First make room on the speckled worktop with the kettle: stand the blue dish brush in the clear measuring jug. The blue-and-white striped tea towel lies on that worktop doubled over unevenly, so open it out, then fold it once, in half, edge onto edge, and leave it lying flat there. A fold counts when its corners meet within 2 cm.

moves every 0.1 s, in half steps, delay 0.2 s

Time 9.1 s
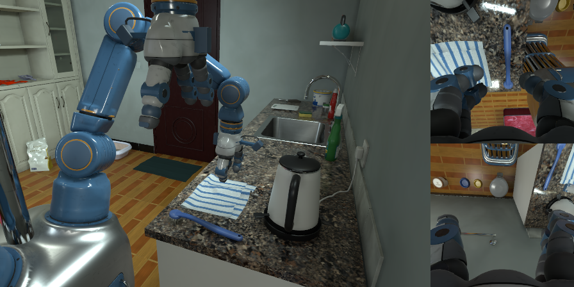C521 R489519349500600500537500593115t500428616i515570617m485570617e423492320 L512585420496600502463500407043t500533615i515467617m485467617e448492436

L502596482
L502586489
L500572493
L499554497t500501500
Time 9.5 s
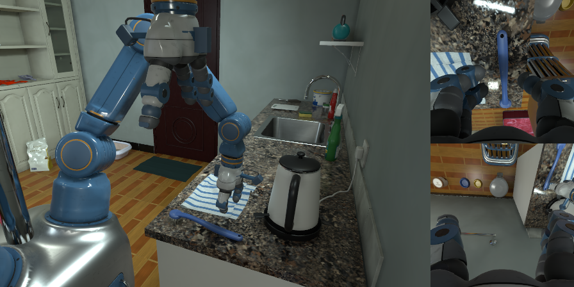C521 R489519349500600500537500593115t500428616i515570617m485570617e423492320 L513607416495600502463500407043t500533616i515468617m485468617e462498435

R497498501 L500534500
L499518502
hold
hold
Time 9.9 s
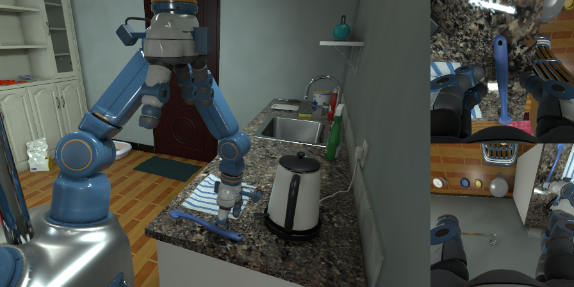C521 R489519349500600500537500593115t500428616i515570617m485570617e423492320 L513617415495600502463500407045t500535616i515467617m485467617e470503433

hold
hold
L500506500t500497500i500502500m500502500
L501516498500502500500t500496499i500503500m500503500
L501528498t500498500i500502500m500502500
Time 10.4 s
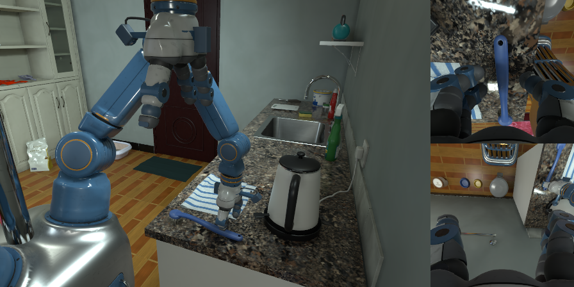C521 R489519349500600500537500593115t500428616i515570617m485570617e423492320 L513618415495600502463500407045t500535616i515467617m485467617e471503433

L503538499t500495499i500503499m500503499
L503540499t500500501i500501500m500501500e528524497
L501536498503500499500t500501500e526522498
L500528500e518516498
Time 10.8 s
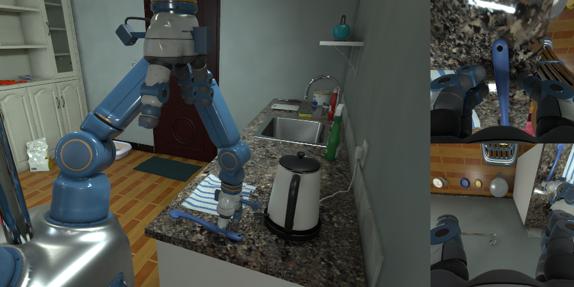C521 R489519349500600500537500593115t500428616i515570617m485570617e423492320 L514624415495600502462500408040t500532616i515469617m485469617e475506432

L500518500t500501500e511510498
Le504504498
hold
hold
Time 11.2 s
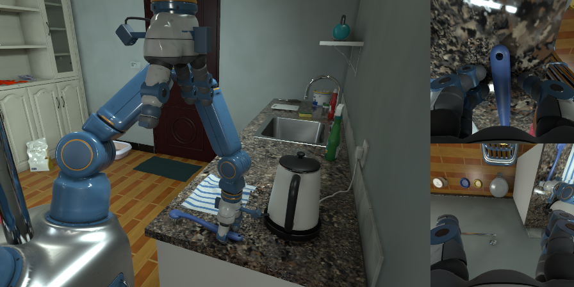C521 R489519349500600500537500593115t500428616i515570617m485570617e423492320 L514630415495600503462501408040t500532616i515470617m485470617e479510432

L499502502500500500500t500498500i500502500m500502500
Lt500496500i500505500m500505500
hold
Lt500495500i500505500m500505500
Lt500495500i500505500m500505500
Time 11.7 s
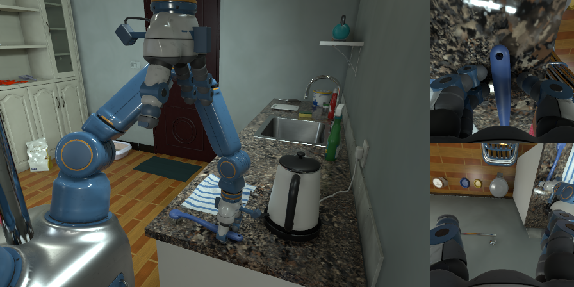C521 R489519349500600500537500593115t500428616i515570617m485570617e423492320 L514630415495600502462500408036t500530616i515472617m485472617e479510432

Li500505500m500505500
Lt500495500i500505500m500505500
Lt500495500i500505500m500505500
Lt500495500i500505500m500505500
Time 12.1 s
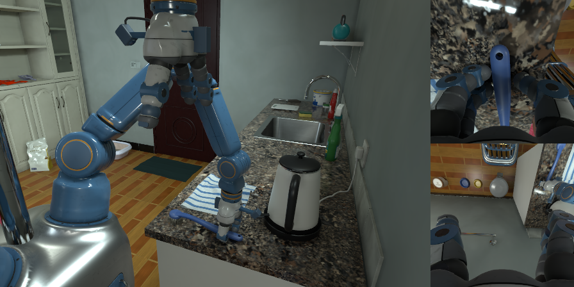C521 R489519349500600500537500593115t500428616i515570617m485570617e423492320 L514630415495600502462500408027t500526616i515477617m485477617e479510432

Lt500497500i500505500
Lt500497499i500502499m500503499
Lt500492495i500506496m500507496
Lt500486492i500510494m500511494
Lt500485491i500511493m500512493
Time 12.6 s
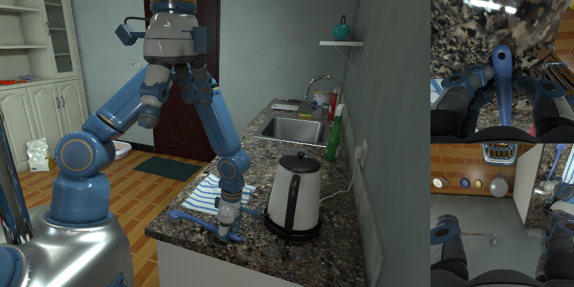C521 R489519349500600500537500593115t500428616i515570617m485570617e423492320 L514630415496600502462500408021t500524616i515480618m485480618e479510432

Lt500486493
Li500511495
hold
hold
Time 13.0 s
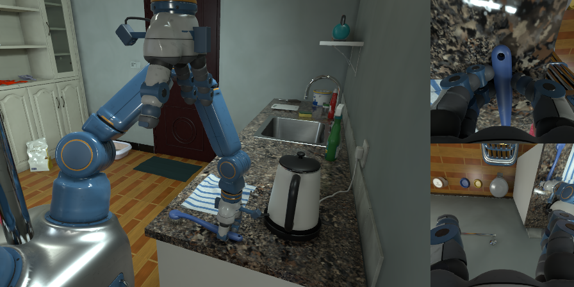C521 R489519349500600500537500593115t500428616i515570617m485570617e423492320 L514630415495600502462500408019t500522615i515481617m485481617e479510432

L500492500
L500484500
L500468500
L501454503
L505442511499498497500
L511434519500494493500
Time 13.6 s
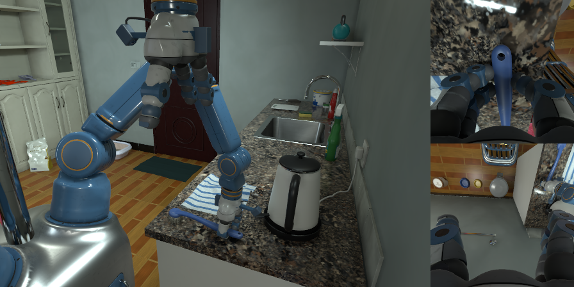C521 R489519349500600500537500593115t500428616i515570617m485570617e423492320 L514628415495600503462501408019t500522615i515481617m485481617e477508432

L516426530501492488500
L519422539500492486500
L527422549501488481500
L533426558502486479500
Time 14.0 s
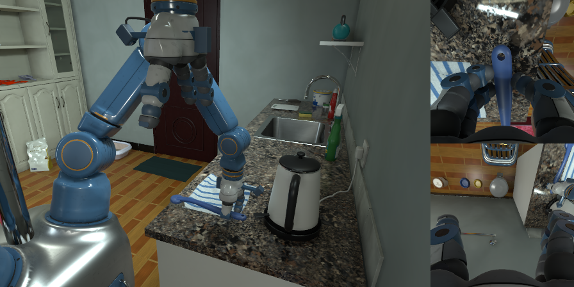C521 R489519349500600500537500593115t500428616i515570617m485570617e423492320 L516612419501600502465503406019t500522615i515481617m485481617e466501435

L538428566501484477500
R500500500 L538430569502484475500
L540430570501484474500
L538430569501484474500
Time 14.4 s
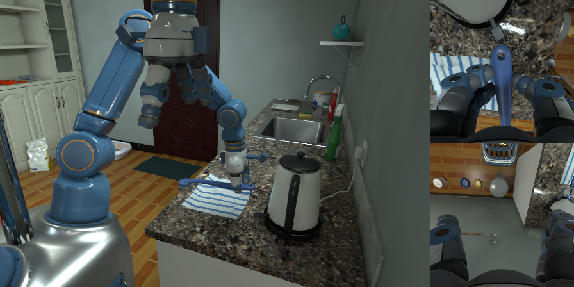C521 R489519349500600500537500593115t500428616i515570617m485570617e423492320 L523596431516599504476507403019t500522615i515481617m485481617e454495438

L538430569502484475500
L540430570501482474500
L540430570501482474500
L540430570501484474500
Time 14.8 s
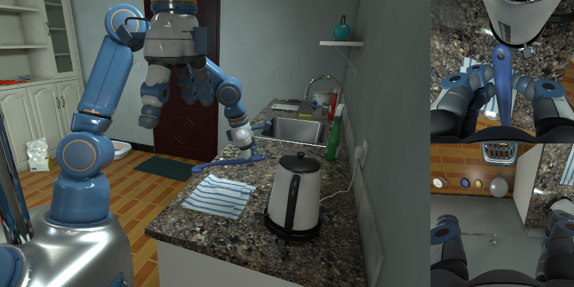C521 R489519349500600500537500593115t500428616i515570617m485570617e423492320 L532581446535594507490512401019t500522615i515481617m485481617e445492440

L545434566502484475500
L549440564502484475500
L558446560501484474500
L566452556501484474500
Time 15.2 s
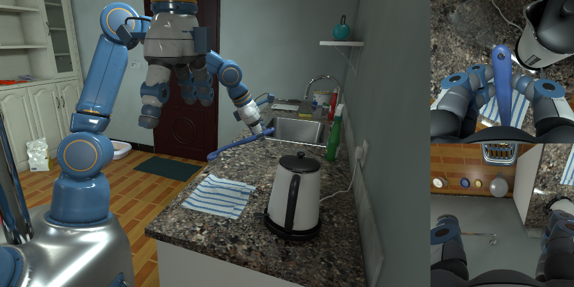C521 R489519349500600500537500593115t500428616i515570617m485570617e423492320 L540567460549586512503512401019t500522615i515481617m485481617e442492440

L576460553501484477500
L582466550501486477500
L587472546501486477500
L590476545501486477500
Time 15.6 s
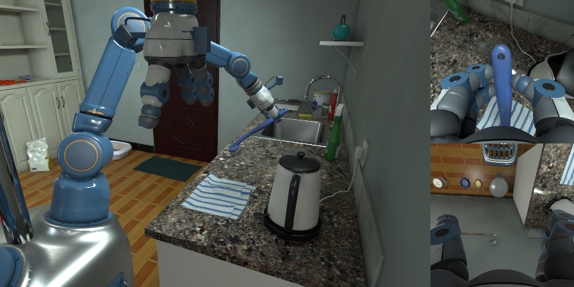C521 R489519349500600500537500593115t500428616i515570617m485570617e423492320 L553556472563575519517511402019t500522615i515481617m485481617e449494442

L593476545501486477500
L591478544501484477500
L586478540503486478500
L576480534502488479500
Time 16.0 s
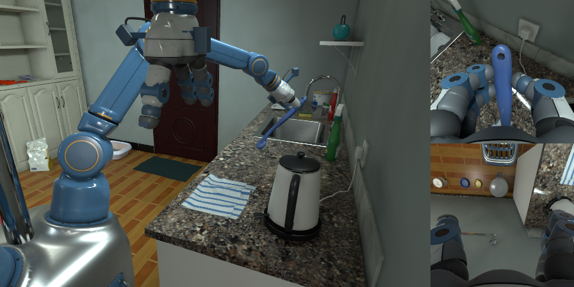C521 R489519349500600500537500593115t500428616i515570617m485570617e423492320 L575550484573562528530507405019t500522615i515481617m485481617e463502443

L562484529501490484500
L549488523502492487500
L535492516501494491500
L522494510500496493500
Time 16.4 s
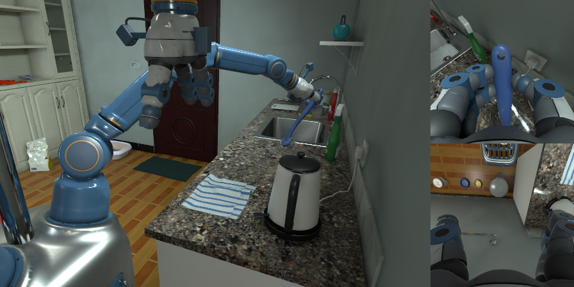C521 R489519349500600500537500593115t500428616i515570617m485570617e423492320 L592546492578551536540502408019t500522615i515481617m485481617e477514443

hold
hold
hold
L500498500
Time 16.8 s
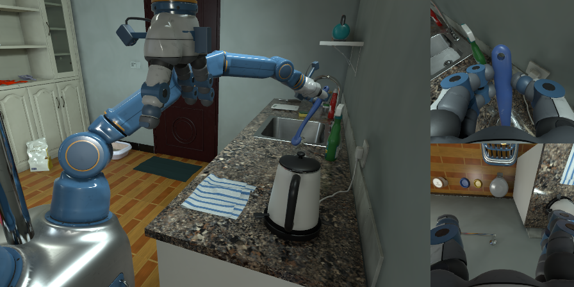C521 R489519349500600500537500593115t500428616i515570617m485570617e423492320 L597545495580547538543501410019t500522615i515481617m485481617e483520443

L500498500
hold
L498506499
L500514500
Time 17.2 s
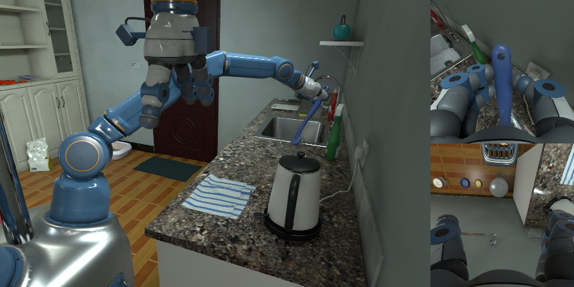C521 R489519349500600500537500593115t500428616i515570617m485570617e423492320 L597544495580547538543501410019t500522615i515481617m485481617e483521443

L499530502
L499548502
L499562502
L497572501
